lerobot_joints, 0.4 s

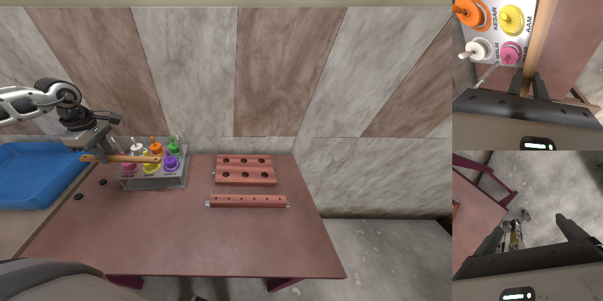R joints 106 101 -93 129 -85 101 -131, 270 -400 1053, 0 0 -100, -34 -94 0, 110. L joints 73 93 -76 103 -90 86 114, 343 490 993, 0 0 -100, -97 -25 0, 21. Torso joints 462. Base. Camera 119 23 1341, 70 21 -68, 28 -96 0
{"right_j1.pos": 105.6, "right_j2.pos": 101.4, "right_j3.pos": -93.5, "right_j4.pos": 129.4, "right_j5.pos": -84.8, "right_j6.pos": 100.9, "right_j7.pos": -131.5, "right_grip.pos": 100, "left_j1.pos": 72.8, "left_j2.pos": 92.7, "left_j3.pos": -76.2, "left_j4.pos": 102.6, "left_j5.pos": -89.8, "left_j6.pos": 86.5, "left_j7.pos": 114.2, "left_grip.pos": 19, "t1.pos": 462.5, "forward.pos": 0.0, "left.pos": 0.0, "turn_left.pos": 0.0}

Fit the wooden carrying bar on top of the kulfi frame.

{"right_j1.pos": 105.5, "right_j2.pos": 101.4, "right_j3.pos": -93.5, "right_j4.pos": 129.3, "right_j5.pos": -84.8, "right_j6.pos": 100.8, "right_j7.pos": -131.5, "right_grip.pos": 100, "left_j1.pos": 77.9, "left_j2.pos": 75.1, "left_j3.pos": -70.0, "left_j4.pos": 84.2, "left_j5.pos": -94.1, "left_j6.pos": 97.9, "left_j7.pos": 116.2, "left_grip.pos": 9, "t1.pos": 462.5, "forward.pos": 0.0, "left.pos": 0.0, "turn_left.pos": 0.0}
